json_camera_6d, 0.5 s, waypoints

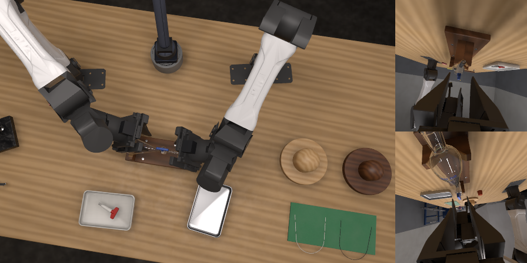R -138 28 799, 75 28 60, 16 -96 24, 38. L -58 58 833, -83 -2 55, -17 96 -22, 46. Camera 914, 0 -21 -98
{"right": {"position": [-0.138, 0.028, 0.799], "rotation": [-0.645, 0.080, 0.760, 0.165, -0.956, 0.241], "gripper": 0.038}, "left": {"position": [-0.058, 0.058, 0.833], "rotation": [0.528, 0.280, 0.802, -0.172, 0.960, -0.222], "gripper": 0.046}}

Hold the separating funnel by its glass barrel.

{"right": {"position": [-0.137, 0.028, 0.799], "rotation": [-0.643, 0.087, 0.761, 0.162, -0.956, 0.245], "gripper": 0.038}, "left": {"position": [-0.071, 0.059, 0.841], "rotation": [0.493, 0.287, 0.821, -0.162, 0.958, -0.238], "gripper": 0.046}}
